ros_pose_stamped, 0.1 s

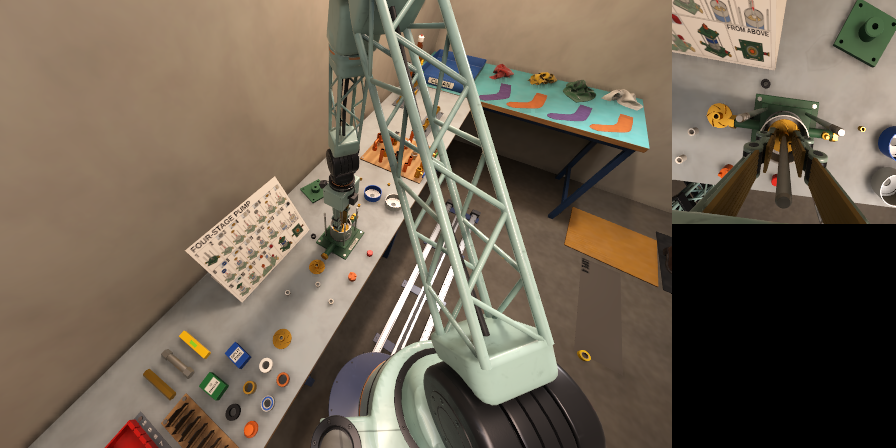R 652 164 918, 0 0 -100, 82 -58 0, 32. Base. Head -2 55. Camera 52 207 1762, 58 -2 -82, -4 -100 0
pose: {position: {x: 0.6519, y: 0.1638, z: 0.9181}, orientation: {x: 0.889, y: 0.459, z: 0.000, w: 0.001}}
gripper: {position: 0.0315}
base: {forward: 0.0000, left: 0.0000, turn_left: 0.000}
head: {pan: -0.038, tilt: 0.955}

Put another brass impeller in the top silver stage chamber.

pose: {position: {x: 0.6519, y: 0.1638, z: 0.9281}, orientation: {x: 0.889, y: 0.459, z: 0.000, w: 0.001}}
